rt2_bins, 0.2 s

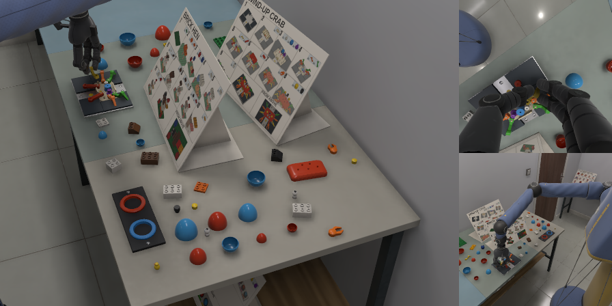R 767 208 868, 3 1 -100, 89 46 3, 3, tips 0 -14 176, 15 11 177, -15 13 178. Base. Camera -194 -1271 1999, 56 51 -66, 68 -74 1

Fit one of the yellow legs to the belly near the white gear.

0 128 128 126 127 127 128 255 128 128 128 128 128 128 128 128 128 128 128 128
